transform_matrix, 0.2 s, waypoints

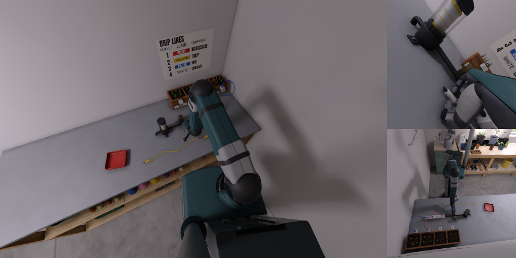R 548 156 858, 18 -9 -98, 88 46 12, 10, tips 18 29 106, 18 65 108, 6 43 74. Base. Camera 8 166 1742, 52 -5 -85, -10 -99 0
matrix: -0.440 0.880 0.181 0.548 0.883 0.460 -0.089 0.156 -0.162 0.121 -0.979 0.858; gripper: 0.010; thumb: 0.018 0.029 0.106; index: 0.018 0.065 0.108; middle: 0.006 0.043 0.074
base: 0.000 0.000 0.000

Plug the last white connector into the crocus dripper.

matrix: -0.440 0.879 0.181 0.548 0.883 0.460 -0.088 0.156 -0.161 0.121 -0.980 0.857; gripper: 0.009; thumb: 0.018 0.032 0.106; index: 0.018 0.062 0.108
